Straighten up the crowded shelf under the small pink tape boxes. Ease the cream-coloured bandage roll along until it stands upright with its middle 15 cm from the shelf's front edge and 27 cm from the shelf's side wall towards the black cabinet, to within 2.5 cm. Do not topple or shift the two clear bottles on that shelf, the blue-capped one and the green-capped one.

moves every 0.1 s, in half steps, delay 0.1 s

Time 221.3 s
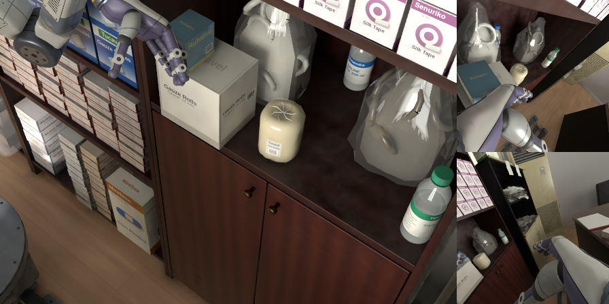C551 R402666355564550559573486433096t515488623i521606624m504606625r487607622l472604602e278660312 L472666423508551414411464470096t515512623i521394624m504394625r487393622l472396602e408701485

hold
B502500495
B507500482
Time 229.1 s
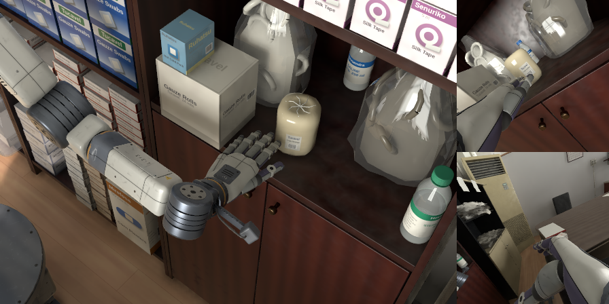C551 R380666318580550534546486412096t515488623i521606624m504606625r487607622l472604602e249660318 L516731413522591536452542423030t556396575i527356596m505347602r482355597l461379588e429700430

L537500513
L537500513
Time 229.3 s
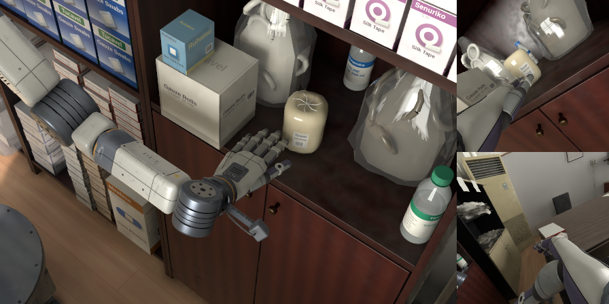C551 R380666318580550534546486412096t515488623i521606624m504606625r487607622l472604602e249660318 L520731415522591536452542423030t556396575i527356596m505347602r482355597l461379588e431698430

L537500513
L537500513
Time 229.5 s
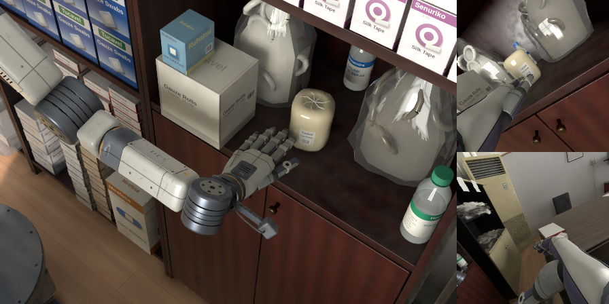C551 R380666318580550534546486412096t515488623i521606624m504606625r487607622l472604602e249660318 L524731416522591536452542423030t556396575i527356596m505347602r482355597l461379588e433696429

L534500513
L532500510
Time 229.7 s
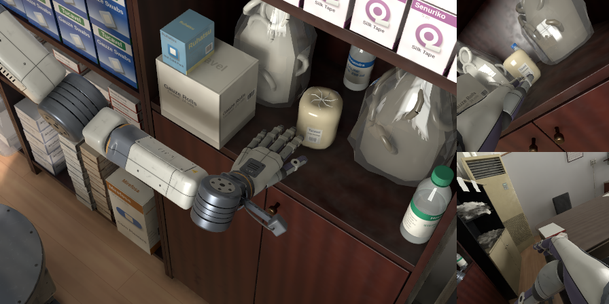C551 R380666318580550534546486412096t515488623i521606624m504606625r487607622l472604602e249660318 L527731417522591536452542423030t556396575i527356596m505347602r482355597l461379588e436693429

L526500509
L519498507
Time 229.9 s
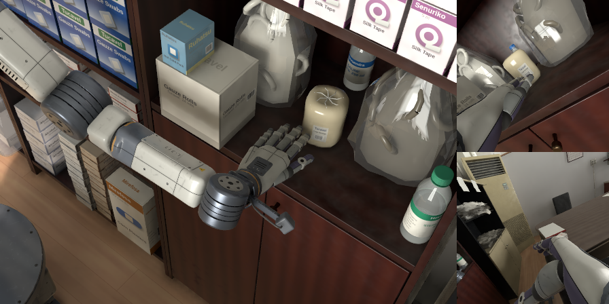C551 R380666318580550534546486412096t515488623i521606624m504606625r487607622l472604602e249660318 L531731418522591536452542423030t556396575i527356596m505347602r482355597l461379588e438691428

L512500505
L507500502
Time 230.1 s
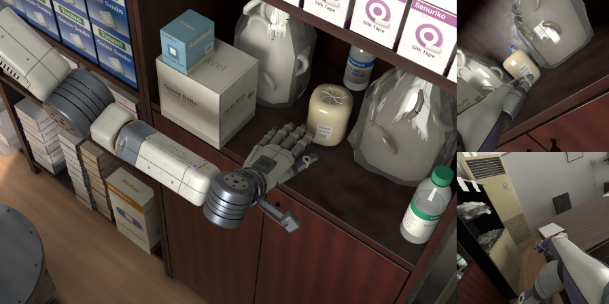C551 R380666318580550534546486412096t515488623i521606624m504606625r487607622l472604602e249660318 L532731419522591536452542423030t556396575i527356596m505347602r482355597l461379588e439689427

hold
hold
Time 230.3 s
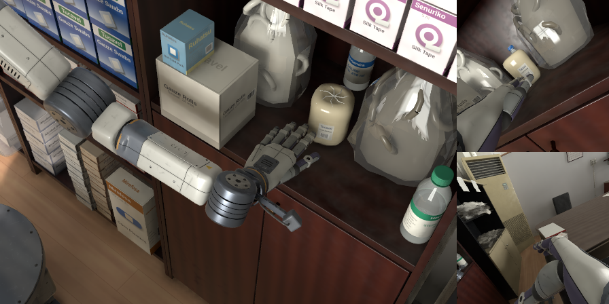C551 R380666318580550534546486412096t515488623i521606624m504606625r487607622l472604602e249660318 L533731419522591536452542423030t556396575i527356596m505347602r482355597l461379588e440688427

hold
L495500491
L488500479
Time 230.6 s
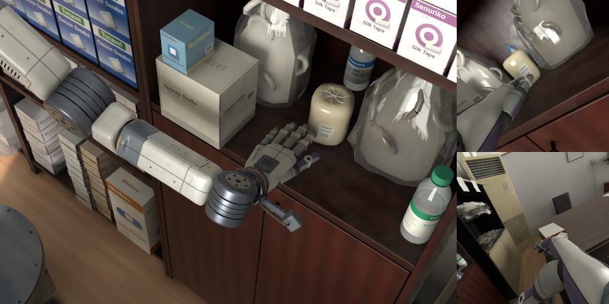C551 R380666318580550534546486412096t515488623i521606624m504606625r487607622l472604602e249660318 L533731419522591536452542423030t556396575i527356596m505347602r482355597l461379588e440688427

L476498463
L466496448
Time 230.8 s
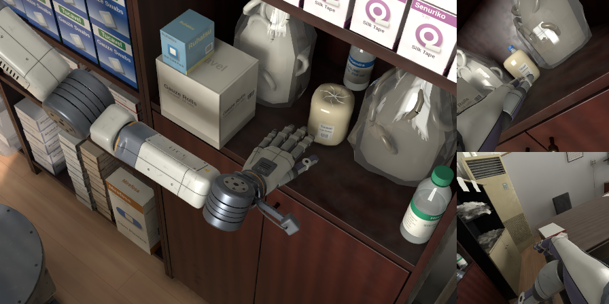C551 R380666318580550534546486412096t515488623i521606624m504606625r487607622l472604602e249660318 L531731417522591536452542423030t556396575i527356596m505347602r482355597l461379588e439688426

L459494433
L451492421
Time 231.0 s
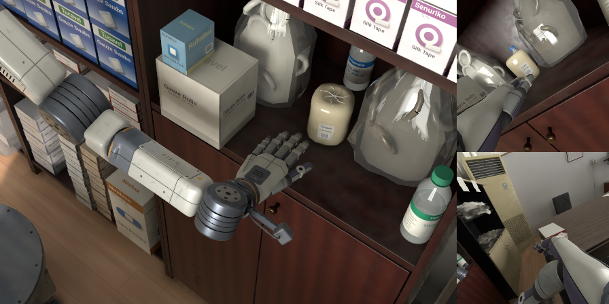C551 R380666318580550534546486412096t515488623i521606624m504606625r487607622l472604602e249660318 L528730411522591536452542423030t556396575i527356596m505347602r482355597l461379588e438689424

L447488416
L449486418
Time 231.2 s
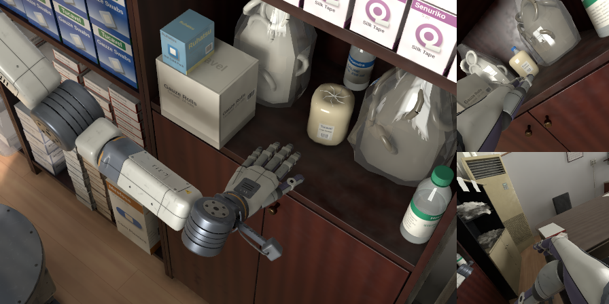C551 R380666318580550534546486412096t515488623i521606624m504606625r487607622l472604602e249660318 L523729403522591536452542423030t556396575i527356596m505347602r482355597l461379588e435689420

L454484427
L461486439
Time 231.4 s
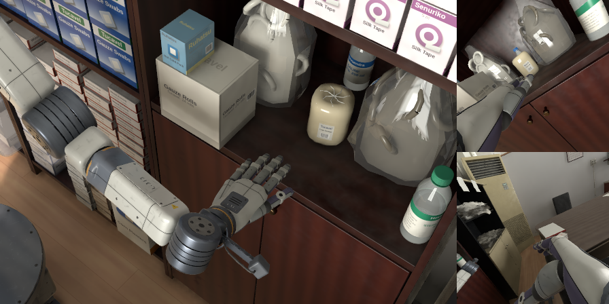C551 R380666318580550534546486412096t515488623i521606624m504606625r487607622l472604602e249660318 L518728395522591536452542423030t556396575i527356596m505347602r482355597l461379588e433688415

L472488455
L483492470
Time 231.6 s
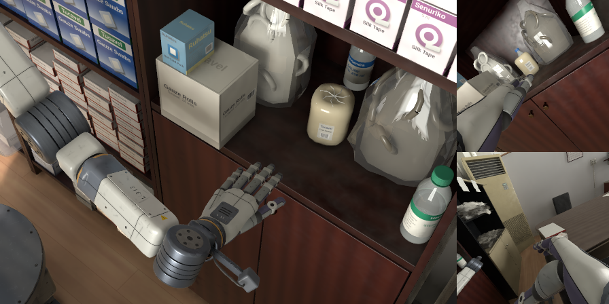C551 R380666318580550534546486412096t515488623i521606624m504606625r487607622l472604602e249660318 L514726389522591536452542423030t556396575i527356596m505347602r482355597l461379588e431687411

L491496487
hold
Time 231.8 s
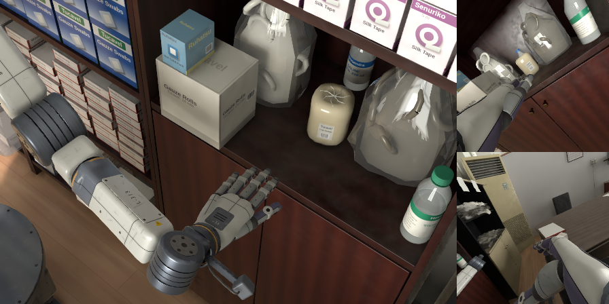C551 R380666318580550534546486412096t515488623i521606624m504606625r487607622l472604602e249660318 L513726387522591536452542423030t556396575i527356596m505347602r482355597l461379588e431686409

hold
hold
